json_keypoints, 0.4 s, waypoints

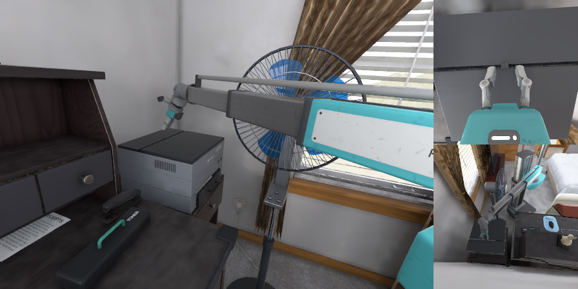R 282 -1007 194, 32 -33 -89, -71 -71 1, 34. Camera 467 -45 437, -41 -86 -31, -91 41 7
{"arm": {"points": [243.9, -968.0, 300.9, 300.9, -988.4, 193.9, 262.8, -1026.4, 194.4]}}

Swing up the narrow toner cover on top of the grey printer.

{"arm": {"points": [247.8, -968.1, 248.5, 304.8, -988.3, 141.4, 266.7, -1026.4, 141.9]}}
